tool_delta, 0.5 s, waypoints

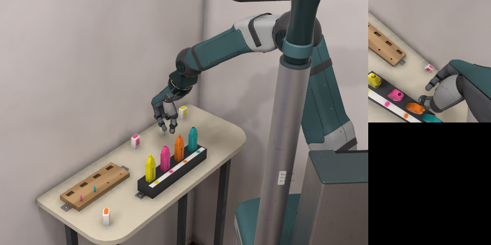R -12 942 1366, 18 97 -15, -70 24 67, 6, tips 17 33 124, 15 64 125, 6 43 74. Base. Camera 1083, 2 56 83, 100 -3 0

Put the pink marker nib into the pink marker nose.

R639529524480475448503t498497501i500500500m500500500 B500500500
